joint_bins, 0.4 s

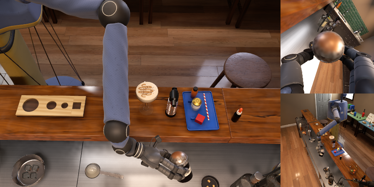R joints 94 31 116 76 56 -53 -127, 709 -1051 260, 82 -35 -45, 1 -78 62, 61, tips 0 -42 176, 15 41 178, -15 41 178. Torso joints 895. Base. Camera 489 -1340 1308, 10 53 -84, 98 -19 0

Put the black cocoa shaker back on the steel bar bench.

118 151 130 79 173 188 187 77 128 128 128 128 128 128 128 128 128 130 128 128 128
